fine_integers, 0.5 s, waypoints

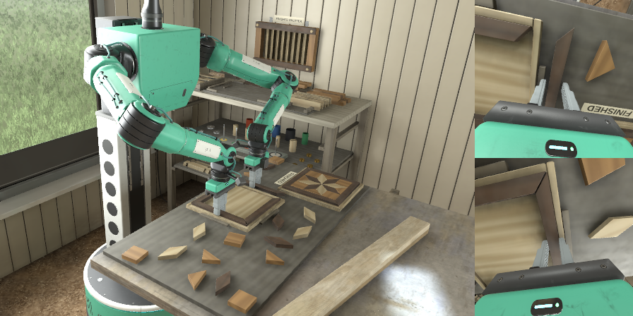R 451 -101 765, 0 0 -100, 0 -100 0, 22. L 426 172 757, 1 0 -100, 0 100 0, 33. Base. Camera 1193 -1166 1511, -50 78 -39, 83 56 5
45148,-10143,76496,-31385,30,30,2239,42641,17189,75668,4,31363,-59,3350,0,0,0

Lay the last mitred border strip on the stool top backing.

45176,-10184,76521,-31407,40,46,3739,42657,17228,75690,3,31365,-55,1656,1,1,2
